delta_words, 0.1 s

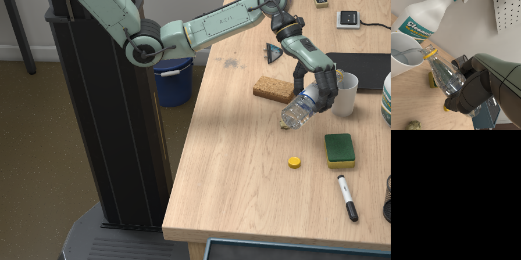R 191 1032 1256, -11 92 -38, 73 -18 -66, 50, tips 22 22 149, 27 89 150, 5 93 150, -16 92 145. Camera 1153, -6 66 75, 100 10 0

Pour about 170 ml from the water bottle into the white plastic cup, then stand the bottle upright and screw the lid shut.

R up 2 away 1 tipnear 1 close 15t501534492i500481496m500490498r500496499
